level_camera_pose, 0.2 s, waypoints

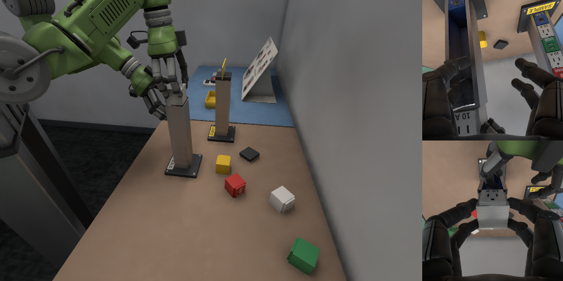R -97 206 511, 12 99 -2, 14 0 99, 39, tips 18 -27 146, 18 28 146, -18 27 146, -18 -27 146. L -113 287 564, 72 69 -12, 31 -17 93, 64, tips 18 40 147, 18 -40 147, -18 -40 147, -18 40 147. Base. Camera 492, 0 60 80, 100 1 0
R476552378512599498514500599039t500500500i500500500m500500500r500500500 L472572391572569488531483593064t500500500i500500500m500500500r500500500 B500500500

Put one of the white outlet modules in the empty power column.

R476553377512599499514499599023t500522492i500466487m500467487r500533487 L472572391571570489531483593065t500501500 B500500501
